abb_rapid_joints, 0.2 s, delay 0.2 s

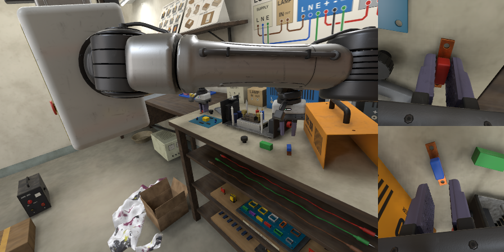R joints 78 46 -95 99 79 -78 27, 523 -238 73, 0 0 -100, -48 88 0, 22. L joints 66 43 -79 67 76 -78 27, 612 366 16, 0 0 -100, -6 100 0, 17. Torso joints 323. Base. Camera -65 -604 395, 46 81 -37, 83 -54 -16
T_ROB_R: MoveAbsJ [78.2,45.7,-95.3,99.4,79.3,-77.8,26.8], vmax, fine, tool0;
T_ROB_R: g_MoveTo 21.9;
T_ROB_L: MoveAbsJ [65.6,43.1,-78.9,67.3,75.9,-77.8,27.1], vmax, fine, tool0;
T_ROB_L: g_MoveTo 16.6;
Set_torso [323.2];
Set_base [0.0,0.0,0.0];

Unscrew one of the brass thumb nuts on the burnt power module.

T_ROB_R: MoveAbsJ [84.4,39.0,-91.2,97.7,84.9,-85.8,65.5], vmax, fine, tool0;
T_ROB_R: g_MoveTo 31.6;
T_ROB_L: MoveAbsJ [65.6,43.3,-78.9,67.5,75.9,-77.9,27.2], vmax, fine, tool0;
Set_torso [322.3];
Set_base [0.0,0.1,0.0];
